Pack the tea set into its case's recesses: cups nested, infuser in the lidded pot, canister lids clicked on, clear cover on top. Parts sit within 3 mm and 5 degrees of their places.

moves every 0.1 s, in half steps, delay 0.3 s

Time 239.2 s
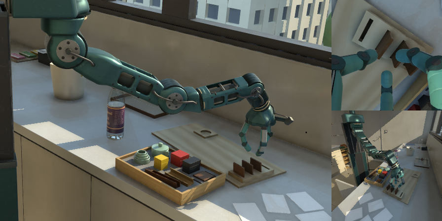C520 R589672638500600500422499438032t500475652i521512653m479512652e512618609

R502502499
hold
R502508499500502500500t500504500i497498500m504498500
R499526498500506500500t500503499i496498498m503498499
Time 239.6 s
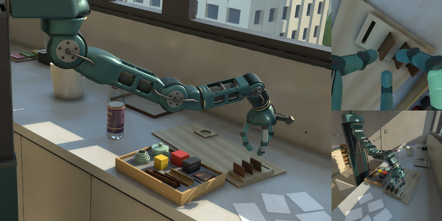C520 R589672638500600500421500438032t500475652i521512653m479512652e511619609

R499538498500508500500t500501500i499499500m501500500
R498538501t500501500i498499500m501499500
R501532502500502500500t500505499i494497498m506497498
R500524500t500500501i501500500m499500500
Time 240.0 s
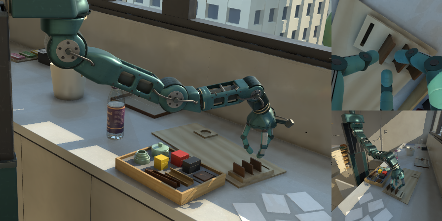C520 R589677638500600500419500441026t500478652i518510652m481511652e511620609

R500514500t500503499i495497498m505497498
Rt500499501i502501502m498501502
R500502500i501501501
hold
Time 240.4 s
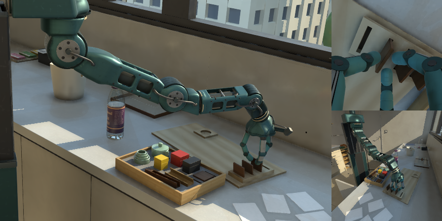C520 R589682638500600500419500442022t500480652i516509651m483510651e511619609

hold
hold
hold
hold
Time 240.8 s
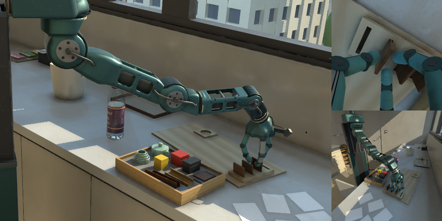C520 R589682638500600500419500442024t500480653i517510652m482510653e511619609

Rt500502500i499499500m502499500
Rt500505500i496498500m505497500
Rt500505500
Rt500505500i496498500m505497499
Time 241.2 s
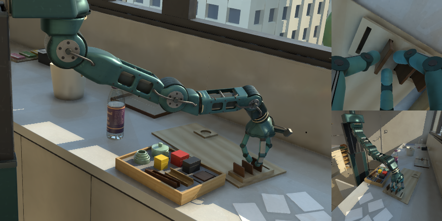C520 R589682638500600500419500442024t500480653i517510652m482510653e511619609

Rt500505500i496498500m505497499
Rt500505500i496498500m505497500
Rt500501500i496498500m502499500
Ri495497500m499500500
